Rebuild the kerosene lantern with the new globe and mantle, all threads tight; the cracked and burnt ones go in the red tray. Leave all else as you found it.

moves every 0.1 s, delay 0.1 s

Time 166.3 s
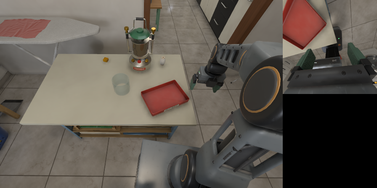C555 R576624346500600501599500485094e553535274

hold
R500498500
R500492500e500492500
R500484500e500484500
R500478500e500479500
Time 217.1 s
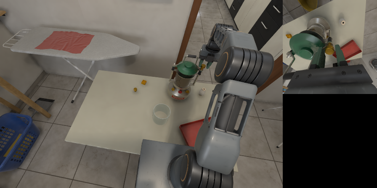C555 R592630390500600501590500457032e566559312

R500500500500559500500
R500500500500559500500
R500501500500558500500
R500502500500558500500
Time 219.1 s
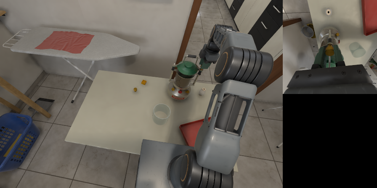C555 R592631390500600501509501400024e566559313

R500499499500442501500
R500499499500441500500
R500499499500441500500
R500499499500441500500
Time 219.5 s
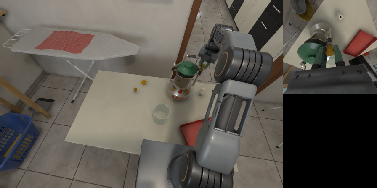C555 R592631390500600500580500440024e566559312

R500499499500442500500
R500499499500442500500
R500499499500442500500
R501500499500441500500
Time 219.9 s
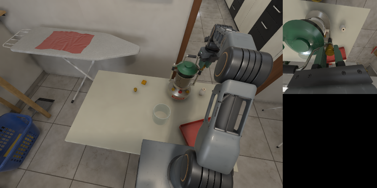C555 R591631390500600500598500521024e566559313

R501499499500441500500
R501499499500442500500
R501499499500442500500
R501499499500441500500
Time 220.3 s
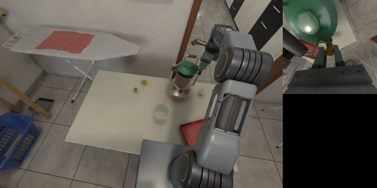C555 R591631390500600501549499587024e566559312

R501499500499441500500
R501500500499442500500
R501500500500442500500
R501500500500445500500
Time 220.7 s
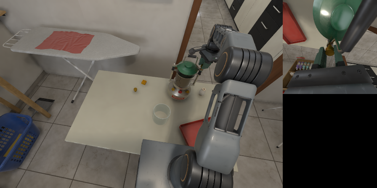C555 R591631390500600500467500594024e566559313

R501500500500464500500
hold
hold
hold
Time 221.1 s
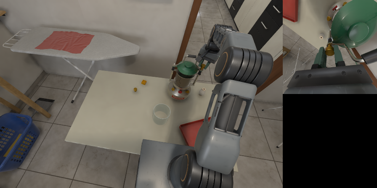C555 R591631390500600500424500565024e566559313

R501500500500500500510
R501500500500500500507
hold
hold
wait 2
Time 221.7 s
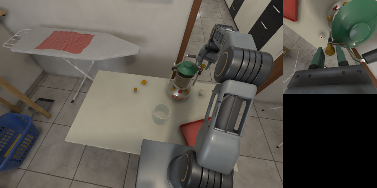C555 R592631390500600500424500564032e566559313

R500499500500513500500
R500499500500536500500
R500498500500552500500
R500498500500558500500
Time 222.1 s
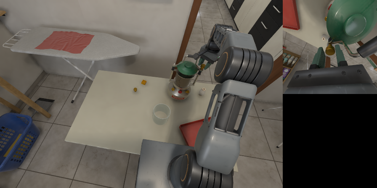C555 R592631390500600500449500586031e566559313

R500498500500559500500
R500499500500559500500
R500500500500558499500
R500500500500558499500
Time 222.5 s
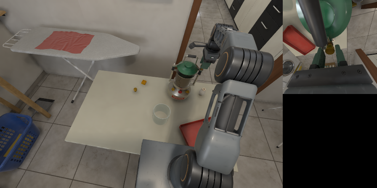C555 R592630390500600501531499595031e566559312

R499500500500558500500
R500500500500559500500
R500500500500559500500
R500500500500559500500
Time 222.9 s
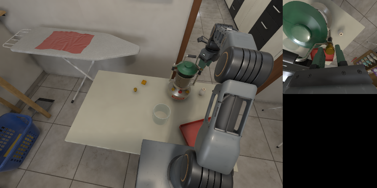C555 R592630390500600500592499540031e566559312

R500500500500558500500
R500500500500558500500
R500500500500559500500
R500500500500559500500
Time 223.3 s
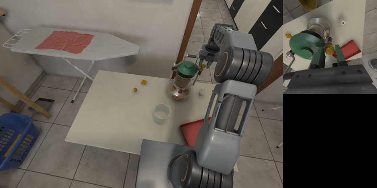C555 R592630390500600500591500458031e566559312

R500500500500558500500
R500500500500558500500
R500501500500559500500
R500501500500559500500
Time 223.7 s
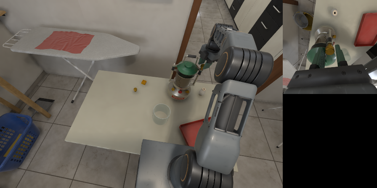C555 R592630390500600500528500404031e566559312

R500502500500558500500
R500502500500558500500
R500501500500546500469
R500500500500524500500
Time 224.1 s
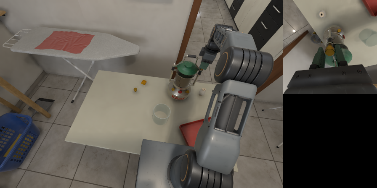C555 R592631390500600501448500415031e566559313

hold
R500500500
hold
hold
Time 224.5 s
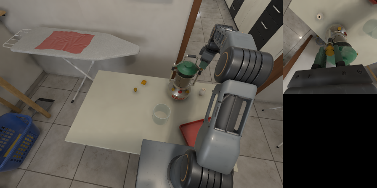C555 R592631390500600501438500422025e566559313

R500500500500487500500
R500500500500465500500
R500500500500448500500
R500500500500442500500
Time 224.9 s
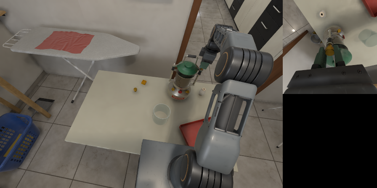C555 R592631390500600500466500406025e566559313

R500500500500441500500
R500500500500441500500
R500500500500441500500
R500500500500442500500
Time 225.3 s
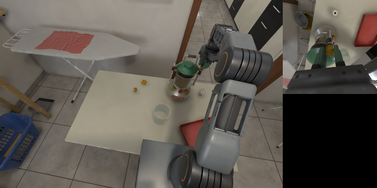C555 R592631390500600500549500413025e566559313

R500500499500441501500
R500500499500441501500
R500500499500441501500
R500500499500442500500
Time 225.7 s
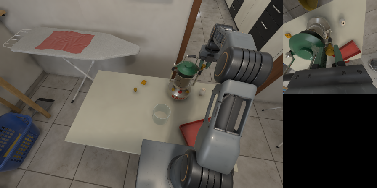C555 R592631390500600500598500479025e566559313

R500500499500442500500
R500500499500441500500
R500500499500441500500
R501500499500442500500
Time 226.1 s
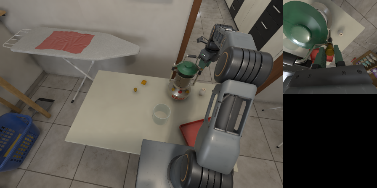C555 R591631390500600501580499560025e566559312

R501500499500441500500
R501500499499441500500
R501500499499442500500
R501500500500442500500
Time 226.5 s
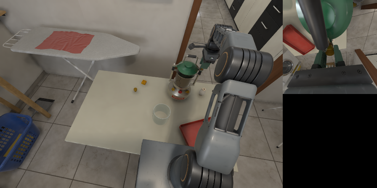C555 R592631390501600501508499600025e566559313

R501500500500441500500
R501500500500442500500
R501500500500454500500
R501500500500476500500
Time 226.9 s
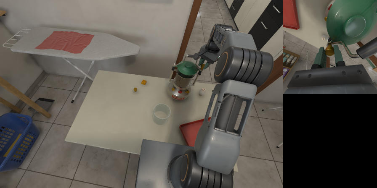C555 R592631390500600501432500573025e566559313

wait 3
R501500500500500500510
R501500500500500500507
hold
hold
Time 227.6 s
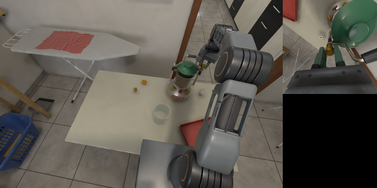C555 R592631390500600501423500564025e566559312

hold
hold
hold
R500500500500501500500
R499499500500513500500
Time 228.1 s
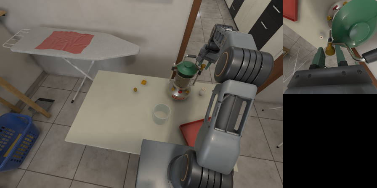C555 R592631390500600501423500564032e566559312

R500499500500536500500
R500498500500553500500
R500498500500558500500
R500498500500558500500
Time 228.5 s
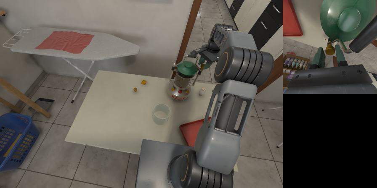C555 R592630390500600501468500595032e566559312

R500499500500558500500
R500500500500559500500
R500500500500559500500
R500500500500559500500
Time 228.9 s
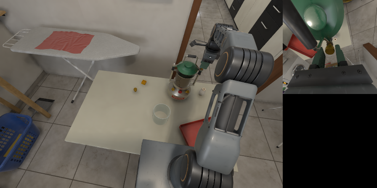C555 R592630390500600501550499587032e566559312

R500500500500558500500
R500500500500559500500
R500500500500559500500
R500500500500558500500
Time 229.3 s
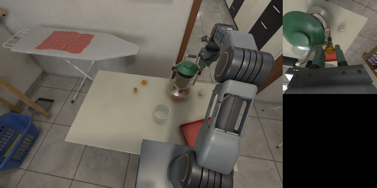C555 R592630390500600501598500520032e566559312

R500500500500558500500
R500500500500558500500
R500500500500559500500
R500500500500559500500
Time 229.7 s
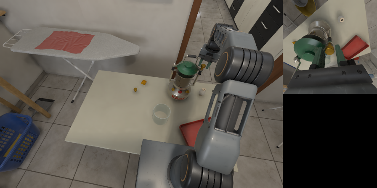C555 R592630390500600501580500440032e566559312

R500500500500559500500
R500501500500559500500
R500501500500559500500
R500502500500558500500
